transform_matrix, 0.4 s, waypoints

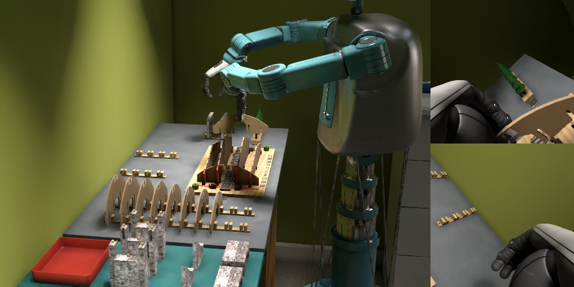R 501 -358 194, 0 0 -100, 100 1 0, 26, tips 15 27 124, 24 67 126, 7 67 126. L 412 -201 145, -1 -7 -100, 19 98 -7, 0, tips 14 -39 124, 24 -53 126, 6 -54 125. Base. Camera 563 2150 817, -2 -95 -31, -100 3 0
right matrix: -0.010 1.000 -0.001 0.501 1.000 0.010 -0.002 -0.358 -0.002 -0.001 -1.000 0.194; gripper: 0.026; thumb: 0.015 0.027 0.124; index: 0.024 0.067 0.126; middle: 0.007 0.067 0.126
left matrix: -0.982 0.189 -0.007 0.412 0.189 0.980 -0.069 -0.201 -0.006 -0.069 -0.998 0.145; gripper: 0.000; thumb: 0.014 -0.039 0.124; index: 0.024 -0.053 0.126; middle: 0.006 -0.054 0.125
base: 0.000 0.000 0.000

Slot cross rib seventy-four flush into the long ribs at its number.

right thumb: 0.015 0.026 0.124; middle: 0.007 0.067 0.125
left matrix: -0.984 0.171 0.045 0.413 0.165 0.981 -0.105 -0.201 -0.062 -0.096 -0.993 0.116; thumb: 0.015 -0.048 0.121; index: 0.023 -0.048 0.124; middle: 0.006 -0.051 0.124
